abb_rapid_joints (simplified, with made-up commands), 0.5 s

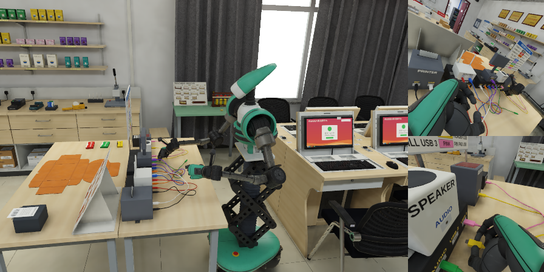R joints 29 13 -28 79 -23 -86 123, 599 -248 21, 52 2 -85, 2 -100 -1, 2, tips 18 35 107, 19 59 109, 7 45 63, -10 43 56, -22 41 51. L joints -11 42 27 108 110 -73 10, 393 286 216, -14 -91 -40, -99 15 1, 7, tips 17 -31 107, 18 -62 108, 6 -43 74, -10 -40 66, -22 -39 60. Torso joints 298. Base. Camera 576 1712 934, -14 -93 -35, -99 14 3
T_ROB_R: MoveAbsJ [29.5,12.7,-27.6,79.1,-23.0,-85.7,122.5], v10, fine, tool0;
T_ROB_R: g_MoveTo 2.2;
T_ROB_R: Set_thumb [17.8,34.7,106.8];
T_ROB_R: Set_index [18.6,58.6,109.1];
T_ROB_R: Set_middle [6.5,45.2,62.8];
T_ROB_R: Set_ring [-10.1,43.2,55.8];
T_ROB_R: Set_little [-21.8,41.5,51.0];
T_ROB_L: MoveAbsJ [-11.4,42.2,26.6,108.2,110.4,-73.1,9.7], v10, fine, tool0;
T_ROB_L: g_MoveTo 6.6;
T_ROB_L: Set_thumb [17.1,-31.2,106.6];
T_ROB_L: Set_index [17.8,-62.5,107.9];
T_ROB_L: Set_middle [6.2,-43.1,74.2];
T_ROB_L: Set_ring [-9.8,-40.1,65.9];
T_ROB_L: Set_little [-21.6,-39.3,59.6];
Set_torso [298.3];
Set_base [0.0,0.0,0.0];

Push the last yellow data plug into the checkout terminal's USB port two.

T_ROB_R: MoveAbsJ [33.6,11.6,-29.3,73.2,-22.4,-84.5,125.5], v50, fine, tool0;
T_ROB_R: g_MoveTo 0.2;
T_ROB_R: Set_thumb [21.3,61.7,85.6];
T_ROB_R: Set_index [24.6,30.8,86.1];
T_ROB_R: Set_middle [6.5,44.5,62.6];
T_ROB_R: Set_ring [-10.4,42.6,55.9];
T_ROB_R: Set_little [-21.4,41.5,51.0];
T_ROB_L: MoveAbsJ [-11.4,42.2,26.6,108.2,110.4,-73.1,9.6], v10, fine, tool0;
T_ROB_L: g_MoveTo 6.4;
T_ROB_L: Set_thumb [16.4,-31.2,106.3];
T_ROB_L: Set_index [17.2,-62.7,107.8];
T_ROB_L: Set_middle [6.2,-43.1,73.7];
T_ROB_L: Set_ring [-9.8,-40.2,65.9];
T_ROB_L: Set_little [-21.4,-39.4,59.6];
Set_base [0.0,0.1,0.0];
